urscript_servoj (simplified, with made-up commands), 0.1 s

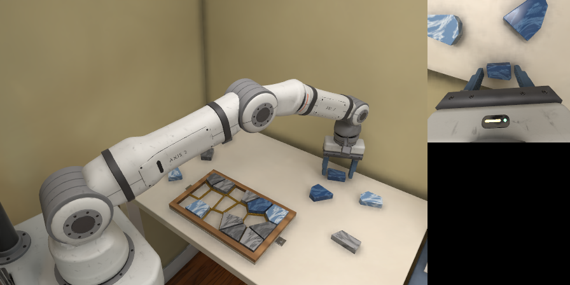R joints 9 71 44 0 65 -47, 793 -121 25, 0 0 -100, -61 79 0, 69. Torso joints 556. Camera -22 -525 729, 51 64 -57, 77 -64 -3
servoj([0.1638, 1.2415, 0.7609, -0.0019, 1.1413, -0.8184])
rq_move(95)
set_torso([0.556])

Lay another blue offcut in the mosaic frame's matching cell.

servoj([0.1635, 1.2411, 0.7643, -0.0021, 1.1387, -0.8180])
rq_move(188)
